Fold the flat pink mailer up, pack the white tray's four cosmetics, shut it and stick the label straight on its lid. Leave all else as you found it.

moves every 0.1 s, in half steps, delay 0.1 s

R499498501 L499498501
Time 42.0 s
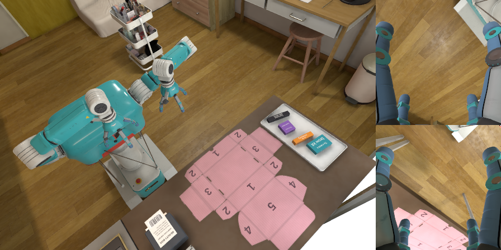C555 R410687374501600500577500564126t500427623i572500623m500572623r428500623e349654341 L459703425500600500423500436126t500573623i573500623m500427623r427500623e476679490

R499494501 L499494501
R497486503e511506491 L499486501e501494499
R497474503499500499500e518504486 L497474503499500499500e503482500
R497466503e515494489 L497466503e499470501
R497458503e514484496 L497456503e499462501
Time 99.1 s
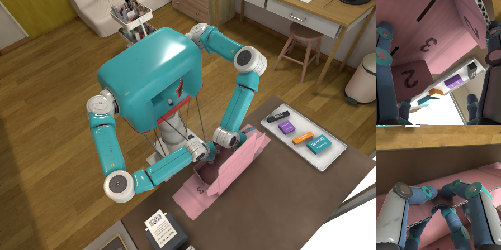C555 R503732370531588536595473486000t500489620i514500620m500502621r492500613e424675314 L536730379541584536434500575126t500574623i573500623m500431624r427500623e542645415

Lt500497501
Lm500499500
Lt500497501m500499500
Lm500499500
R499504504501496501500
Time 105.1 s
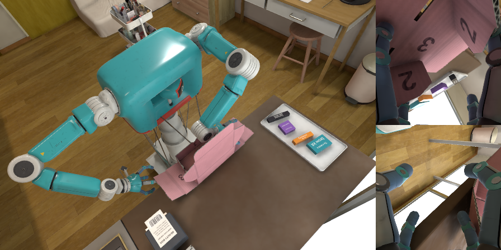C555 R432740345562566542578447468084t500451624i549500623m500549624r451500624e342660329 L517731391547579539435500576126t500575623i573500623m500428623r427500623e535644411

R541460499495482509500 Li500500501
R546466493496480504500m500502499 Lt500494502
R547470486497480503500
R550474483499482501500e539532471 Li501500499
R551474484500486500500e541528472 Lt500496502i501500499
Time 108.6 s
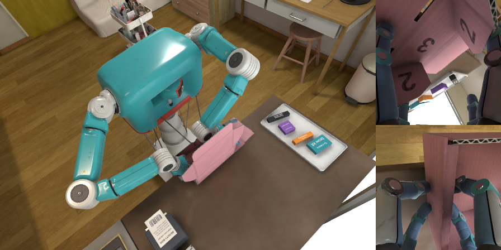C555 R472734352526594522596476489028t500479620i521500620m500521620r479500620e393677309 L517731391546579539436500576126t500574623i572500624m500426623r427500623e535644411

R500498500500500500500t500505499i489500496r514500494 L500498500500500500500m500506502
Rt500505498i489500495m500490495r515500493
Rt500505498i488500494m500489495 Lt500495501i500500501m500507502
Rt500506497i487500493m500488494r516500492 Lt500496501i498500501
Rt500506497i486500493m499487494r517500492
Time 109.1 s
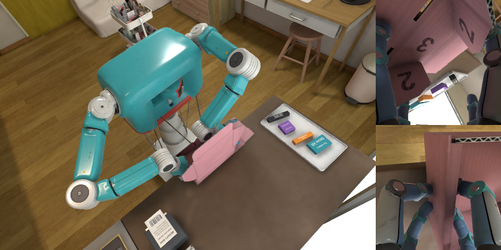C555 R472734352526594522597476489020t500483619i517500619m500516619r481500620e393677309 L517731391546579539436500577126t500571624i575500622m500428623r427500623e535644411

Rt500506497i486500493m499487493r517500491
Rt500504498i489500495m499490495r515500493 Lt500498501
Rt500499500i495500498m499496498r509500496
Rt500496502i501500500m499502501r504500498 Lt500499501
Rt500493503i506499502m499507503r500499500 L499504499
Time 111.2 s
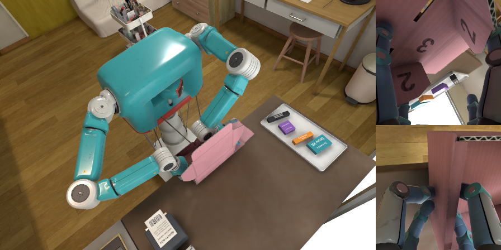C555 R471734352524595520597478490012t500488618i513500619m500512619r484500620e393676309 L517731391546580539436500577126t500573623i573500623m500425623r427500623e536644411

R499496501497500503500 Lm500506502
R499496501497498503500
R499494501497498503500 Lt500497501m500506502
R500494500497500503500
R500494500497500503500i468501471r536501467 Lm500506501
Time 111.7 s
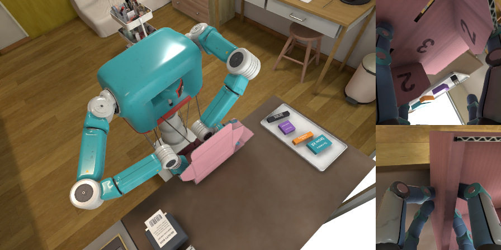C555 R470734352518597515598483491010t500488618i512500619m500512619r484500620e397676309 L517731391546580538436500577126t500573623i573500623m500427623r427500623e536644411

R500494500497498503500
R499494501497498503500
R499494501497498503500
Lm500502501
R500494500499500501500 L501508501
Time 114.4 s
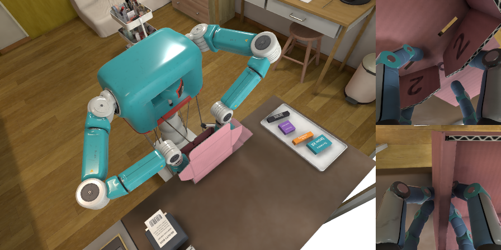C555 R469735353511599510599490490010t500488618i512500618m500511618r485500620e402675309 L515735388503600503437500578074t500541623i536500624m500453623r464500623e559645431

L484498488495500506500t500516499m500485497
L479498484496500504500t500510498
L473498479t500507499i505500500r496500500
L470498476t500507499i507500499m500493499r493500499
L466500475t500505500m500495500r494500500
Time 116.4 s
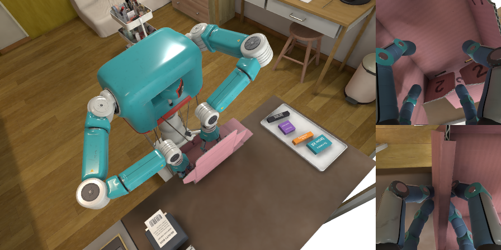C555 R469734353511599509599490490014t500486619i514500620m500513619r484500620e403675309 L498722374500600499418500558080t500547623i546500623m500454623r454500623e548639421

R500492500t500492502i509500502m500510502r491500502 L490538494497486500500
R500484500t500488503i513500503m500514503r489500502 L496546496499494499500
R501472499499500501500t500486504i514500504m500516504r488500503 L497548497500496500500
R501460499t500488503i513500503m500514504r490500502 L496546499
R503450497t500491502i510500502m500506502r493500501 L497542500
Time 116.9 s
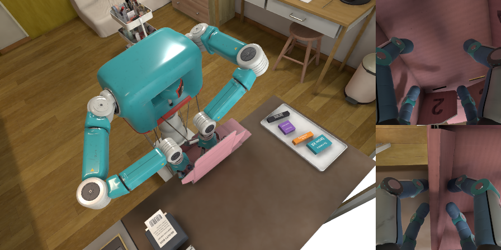C555 R469731353509599508599492490039t500473622i525500622m500525622r473500623e404673308 L495733372500600499411500546082t500548623i548500623m500453623r452500623e545646416

R499450492503500497500t500499500i501500500m500499500r500500499 L497536500
R495460488505500491500t500511497i485500496m500486496r515500496 L500532500
R492478482508500488500t500523492i469500487m500472488r530500488 L500524500
R489494479512500487500t500529486i461500477m500464478r538500478 L500520503e494510495
R492504482511500488500t500495502i508500503m500508503r493500503 L500520503
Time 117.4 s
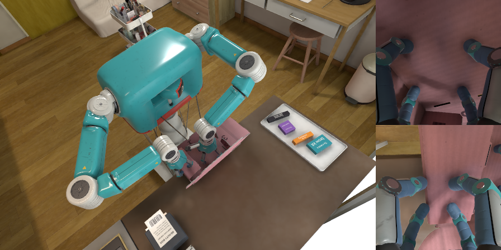C555 R469721350514598511599487490031t500477621i520500620m500521620r479500620e398667307 L495742372499600499411500546082t500548623i548500623m500453623r452500623e544652415

R494512486508500491500 L500520503
R498516493t500482508
R497526497t500487505i517500506m500517506r487500504 Lm500499500
R499530501t500488504i516500505m500516505r489500503 Lr501500502
R497534500t500487504i516500505m500516505r488500503
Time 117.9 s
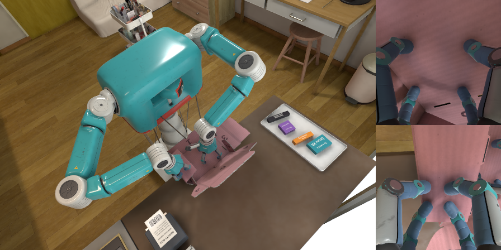C555 R468721347522596517597480489028t500478620i519500620m500520620r479500621e390668308 L495742372499600499411500546082t500548623i548500623m500452623r452500622e543652415

Rt500485505i517500505m500516505r487500504 Li501500501
Rt500484505i518500505m500518505r486500504 Lt500500501
R499534501t500483505i518500505m500517505r486500504
R499534501t500483505i517500505m500516505r487500504 Lr501500502
Rt500483505i515500504m500514504r487500504
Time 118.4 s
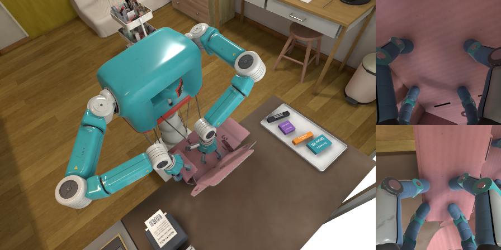C555 R468721347522596517597479489039t500476621i527500622m500528622r474500622e390668308 L495742372499600499411500546083t500548623i548500623m500452623r452500623e543652415

Rt500484504
Rt500499500i508500502m500507502r498500501 Lr501500502
Rt500509497i501500501m500500501r506500498
Rt500511498i495500501m500494501r508500498
Rt500507498i491500500m500490500r507500498
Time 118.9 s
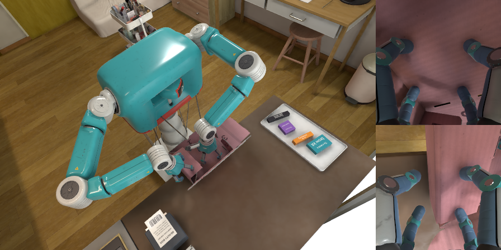C555 R469723347523596518597478489064t500467624i544500625m500544626r467500624e390670308 L495742372499600499411499546083t500548623i548500623m500452623r452500623e543652415

Ri487500499m500486499 Li502500501
Ri484500499m500483498
Ri482500498m500481497
Ri481500498m500480497
Ri481500497m500480496 Li502500500
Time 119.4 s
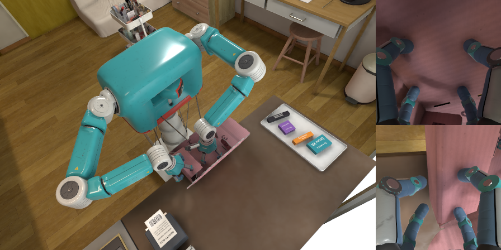C555 R469723347523596518597478489054t500471623i539500625m500539625r472500623e390670308 L495741372499600499411500546083t500548624i548500623m500452623r452500623e543652415

Ri482500497m500481496 Lt500500499
Ri484500497m500484496
R494522498498502506500m500487496
Rm500491498
Rm500496500
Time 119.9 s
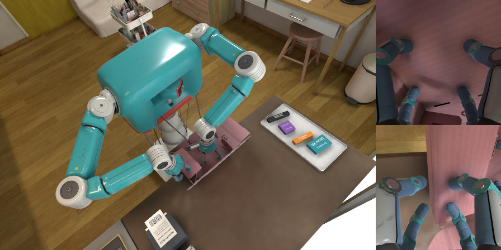C555 R468723348523596518597479489037t500471623i524500621m500521621r472500623e390669308 L495742372500600499411500546083t500548623i548500623m500452623r452500623e543652414

Ri495500501m500499501 Lt500500501i502500501
Ri497500501m500501502 Lr501500502
Ri498500501m500502502
R498520496i499500502m500504503 L500512503
R498518496i500500502m500506503 L500500503499498501500t500505500i508500500m500495500r495500502
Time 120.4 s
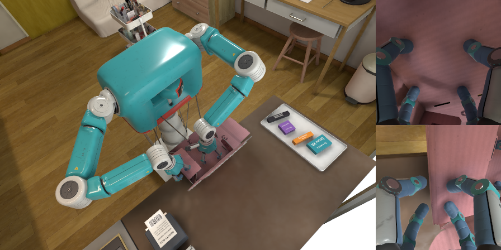C555 R468723348523596518597479489035t500472623i523500621m500520620r472500623e390669308 L495741372500600499411500546083t500548623i548500623m500452623r452500623e543651414

R498514496i501500503m500508504 L500476503497496500500t500511500i513500500m500491500r489500501
R500512497i502500503m500509504 L497448503497494500500t500509499i511500499r486500500
R500510497i503500503m500511504 L496420504497488500500t500505500i504500500r493500499
R499510499i504500503m500512504 L498410511497482503500i499500500r498500499
R500510500i505500503m500512504 L502414515492478512500i498500500r501500499e529442539
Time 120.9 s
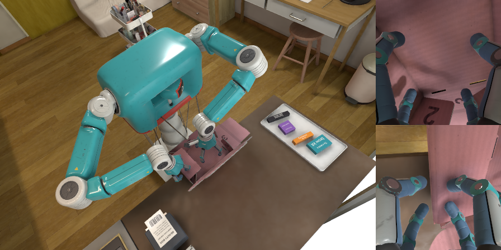C555 R468723347522596518597480489038t500472623i524500622m500523622r472500623e390669308 L495729373500600498408500539100t500558623i559500623m500444623r441500624e546642418

Ri506500503m500511503 L508428521486476522500r501500499
Rm500510503 L516446527478476537500
Ri507500502m500509502 L520464531470478546500
Ri507500502 L520478529465480552500
Ri508500502 L515488522462486555500
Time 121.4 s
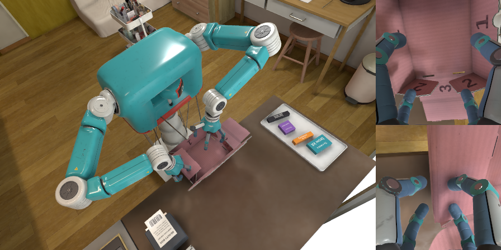C555 R468723347522596518597480489045t500472623i525500623m500530624r472500623e390669308 L498713379473593476405477521101t500557623i557500623m500443623r443500623e566640442

Ri508500502 L509498514463490553500
Ri509500502m500504501 L506502508467494549500
L503504505474498536500
Ri509500502m500503501 L503502503483498522500
Rm500502501 L500500500492498512500
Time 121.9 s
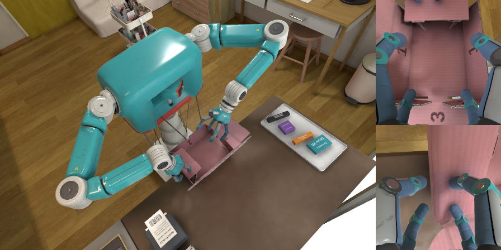C555 R468723347522596517597479489046t500472623i527500623m500531624r472500623e390669308 L500712381443566450418448524101t500557623i557500623m500443623r443500623e575655461

Ri508500502
Rm500501501
Ri505500502m500500501
hold
Rm500499500
Ri504500502 L499500501
Ri503500502m500498500
Rm500497500
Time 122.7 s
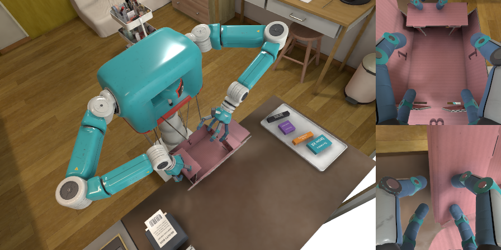C555 R468723347522596517597479489046t500472623i530500624m500531624r472500623e390669308 L500713381441561447421445525101t500557623i557500623m500443623r443500623e576657463

Ri502500501
Rm500496499
hold
Ri501500501m500495499 L500500500
Rm500494499 L504502501
L510506504
Ri500500501m500493499 L514508505e502498510
L514510505
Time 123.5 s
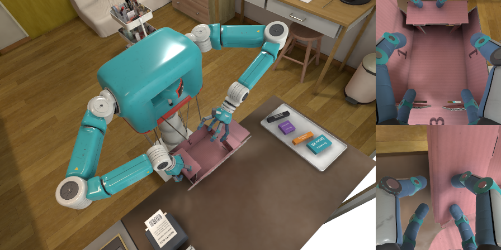C555 R468723347522596518597480489046t500472623i530500624m500531624r472500623e390669308 L501714381441561447421445526101t500557623i557500623m500443623r443500623e576658464

R497510500500500503500t500499500i501500501m500494499r498500500 L510510504
R499508501503500500500t500496500i504500500m500498499r496500500 L506510502
R499504501504500496500t500499500i502500500m500495499r498500500 L503506500i499500500m500501500r501500500
R497502503507498493500t500491500i511500500m500505499r491500500 L500504500t500496500i493500501m500507501r506500501
R498498506509498490500i511500500m500508500 L499502501t500482500i474500499m500527499r526500499
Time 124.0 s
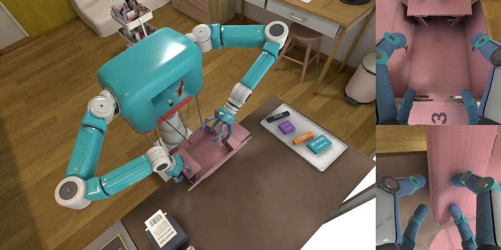C555 R468723347524595520597478489046t500469623i532500623m500529623r469500623e388669308 L504717382441561447421445526101t500557623i557500623m500443623r443500623e576659466

R499496507512498487500i511500500m500511500 L499502501t500496500i496500500m500505500r504500500
R499496507513498485500t500499500i501500500m500505501r499500500 L500502503t500499499i500500499r500500499
R495498509515500484500t500493500i505500500m500510501r492500500 L500502503
R495498509515500484500t500491500i505500500m500510501r491500500 L500502503t500503500i498500500m500501500r502500500
R495500509512500484500m500509500 L500502503t500492500i480500497m500520497r520500497
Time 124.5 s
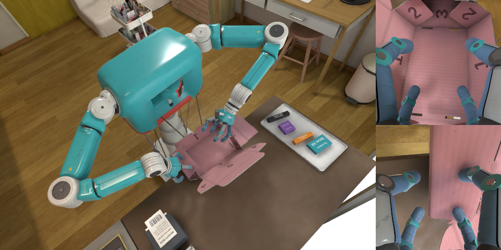C555 R468722348536588531593467487063t500461623i541500624m500538623r462500623e380671310 L504718382441561447421445525086t500551623i549500623m500452623r451500623e577659466

R496500510510500485500 L501502501t500496500i497500500m500503500r503500500
R496500510512500487500 L501502501t500495500i500500499m500499500r501500500
R496500510512500487500 L500502503t500496500i497500500m500503500r503500500
R498500509512500487500 L502504504t500491499i486500498m500514498r514500498
R498500509511500488500 L502504504t500497500i499500501m500502500r501500500
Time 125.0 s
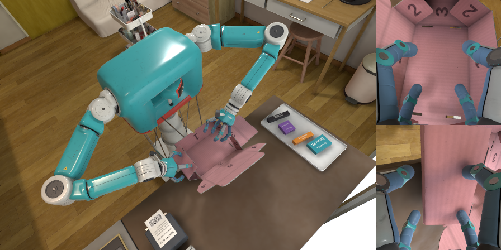C555 R467723351547578540588456483080t500453623i546500624m500547623r454500623e372673312 L504719383441561447421445525075t500546623i542500623m500458623r458500623e577660466

R498500506508500491500 L501504501t500498500i500500501m500500501r500500501
R498498506507500493500 L501502501t500500501i502500501m500498501r498500501
L500502503t500499500i498500500m500502500r502500500
L500502503t500490498i485500496m500515496r515500496
L500504503t500496500i497500500m500503500r503500500
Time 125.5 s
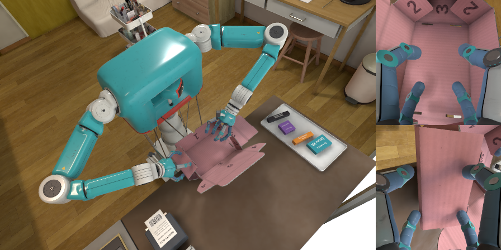C555 R467723352553571546584451479080t500453623i546500624m500547623r454500623e368675314 L505721383441561447421445525062t500540623i536500623m500464623r464500623e577661467

L501504501t500495500i499500500m500501500r501500500
L501504501t500497501i502500502m500498502r499500502
L500502503t500496500i499500501m500501501
L500502503t500495500i496500500m500504500r504500500
L502504504t500495500i496500500m500504500r504500500
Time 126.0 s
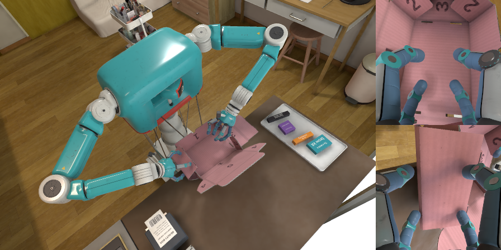C555 R467723352553571546584451479080t500453623i546500624m500547623r454500623e368675314 L505722383441561447421445525051t500533623i531500623m500469623r469500623e577662467

L503504503t500495500i495500500m500505500r505500500
L501504501t500495500i495500500m500505500r505500500
L501502501t500495500i495500500m500505500r505500500
L500504503i497500500m500503500r503500500
R499498501 L500504503t500490496i485500494m500515494r515500494
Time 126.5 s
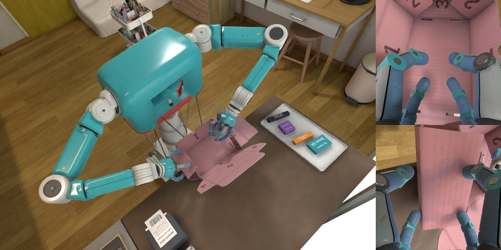C555 R467723352553571546584451479080t500453623i546500624m500547623r454500623e368675314 L506724384441561447421445525035t500525623i524500623m500476623r476500623e577663468

L500504503t500497500i496500500m500504500r504500500
L501502501t500497501i497500501m500503501r503500501
L501502501t500500502i501500503m500499503r499500503
L500502503t500498500i499500500m500501500r501500500
L500504503t500491496i486500494m500514494r514500494
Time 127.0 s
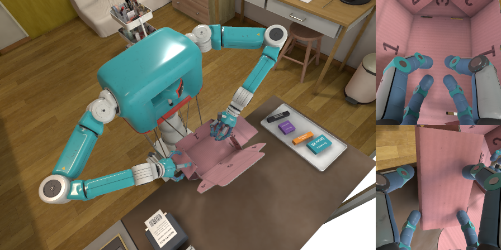C555 R467723353553571546584451479080t500453623i546500624m500547623r454500623e368675314 L507725384441561447421445525024t500519623i518500623m500482623r482500623e577664468

L499504501t500499500i499500500m500501500r501500500
L499504501t500494498i490500496m500510496r510500496
L499502501t500504502i505500502m500495502r495500502
L499502501t500502501i505500502m500495502r495500502
Lt500503502
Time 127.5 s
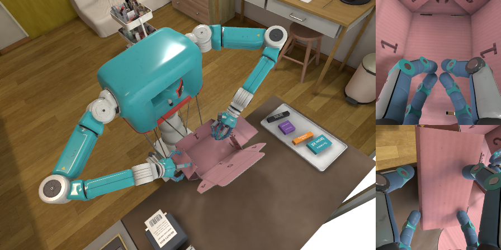C555 R467723353553571546584451479080t500453623i546500624m500547623r454500623e368675314 L507727384441561447421445525013t500515622i512500621m500488621r488500621e577665468

hold
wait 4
R499498501
R497498503 L501496501
hold
L499496501
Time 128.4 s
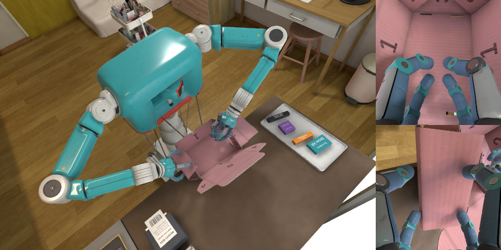C555 R467723353553571546584451479080t500453623i546500624m500547623r454500623e368675314 L507727384441561447421445525021t500517623i517500623m500483623r483500623e577665468

hold
hold
R499492501 L499494501
R497486500 L500486500
R497476497497500503500 L501474499500502500500
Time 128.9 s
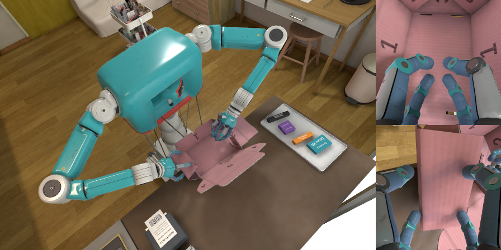C555 R467722353553571546584451479080t500453623i546500624m500547623r454500623e368674314 L507726384441561447421445525021t500517623i517500623m500483623r483500623e577665468

R499464499493502507500 L503462500500504497500t500501500i501500500m500499500r499500500
R509456511486504519500 L509454502501510487500t500509500i509500500m500491500r491500500
R524454521475508531500e590468471 L516454506503518476500t500517500i517500500m500483500r482500500
R543462533467508540500e647470467 L522460506505526467500t500524500i524500500m500476500r475500500
R563476543464508546500e699474481 L525470508508532461500t500527500i528500500m500472500r472500500
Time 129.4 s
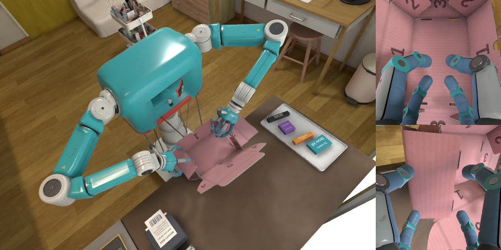C555 R470713355540585533591464482080t500453623i546500624m500547623r454500623e387667308 L509716385444569454417455533042t500528624i527500623m500473623r473500623e577655468

R577492552464506546500e720474508 L520480507509532460500t500523500i524500500m500475500r476500500
R584504556464502543500 L515488508510532461500
R575526551471500536500 L513496506511532464500e485466457
R556550539480500525500 L512498505512530465500e482464454
R533574524491500513500 L509498502512530465500i502500500
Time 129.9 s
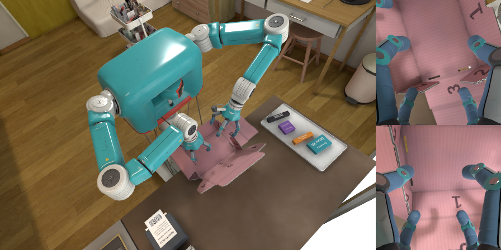C555 R488715367507600505599494485080t500453623i546500624m500547623r454500623e430662315 L514713387459588474419478554095t500555624i553500623m500446623r447500623e574647460

R516588512496500504500 L509498502512530465500
R507584504 L509498505511528464500
R503568503 L509498505509528465500
R500550503 L507498504511526470500
R499536501 L507500504510522474500
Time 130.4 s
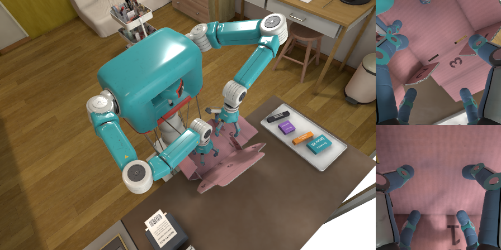C555 R493737370500600500599500485080t500453623i546500624m500547623r454500623e439675321 L518714388488599494434497575097t500555624i555500623m500445623r446500623e567638446

R500522497501498499500 L504500504506516481500
R501516493500494500500i501500500 L503502503502508491500
R503516487500492503500 L501504501501502496500
R506516481500490503500r499500501 L501504499
R504516480499492501500
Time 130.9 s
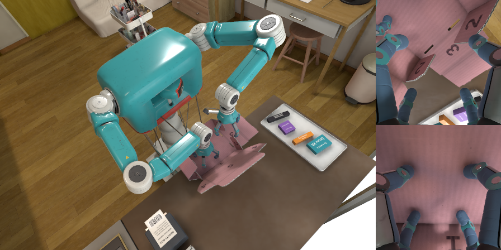C555 R494740369501600501599499489079t500453623i548500623m500546623r454500622e439676321 L519715389500600498442501581097t500555624i555500623m500445623r446500623e565636442

R502516486500494503500i498500501m500502501 L500502500
R499516489500496503500i497500501 L500502500
Ri496500501m500503501r498500502 L501502499
R497516495i494500501 L500502497
Rm500504501 L500502500
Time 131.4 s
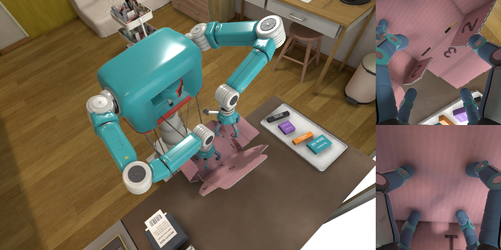C555 R495740367502600501600498493079t500453623i551500623m500545623r454500622e439675321 L519716389500600498442501581097t500555624i555500623m500445623r446500623e565637442

Ri493500501 L500502500
Ri492500501m500505501r497500502
Ri491500501
hold
Ri490500500m500505500
Ri489500500m500505500r496500501
Rm500505500
Ri489500500
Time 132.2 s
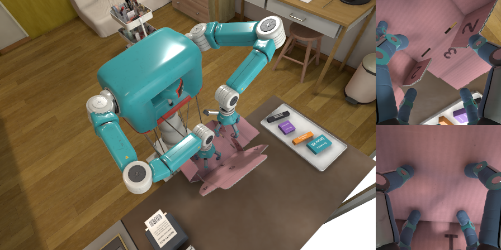C555 R495740367502600500600498493082t500453623i549500623m500548623r454500623e439675321 L519717389500600498442501581097t500555624i555500623m500445623r446500623e565637442

hold
Ri489500500r496500501 L501498496
hold
L501500499
Rm500502500
hold
